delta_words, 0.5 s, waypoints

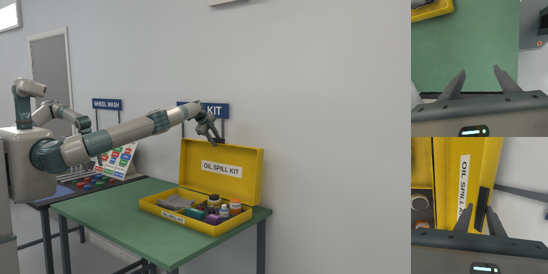R 58 333 1886, 43 77 47, 51 -64 58, 37. L -638 465 1868, 11 98 13, -65 17 -74, 79. Base. Camera 697, 0 16 99, 100 1 0

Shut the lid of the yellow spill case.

R left 3 near 4 tipaway 0 close 3 L right 0 B500500500
